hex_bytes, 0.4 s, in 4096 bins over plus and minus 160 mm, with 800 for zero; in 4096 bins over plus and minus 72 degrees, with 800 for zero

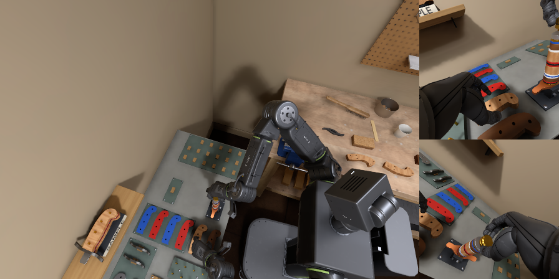R 20 938 276, 2 100 0, -90 2 43, 21, tips 11 24 104, 21 56 106, 5 59 104, -8 36 47, -18 35 43. L -36 1039 125, 10 92 39, 93 5 -37, 24, tips 13 -14 104, 13 -64 106, 6 -36 62, -8 -34 55, -18 -33 50. Base. Camera 1122, -1 86 51, 100 1 0

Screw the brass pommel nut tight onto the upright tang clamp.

7E77FA7FC8077FF2F2A3B7F47B38037FB8488017FF8418038008008008008008008137FE805800800800B49800800800800800800800800800800800800800800800800800800
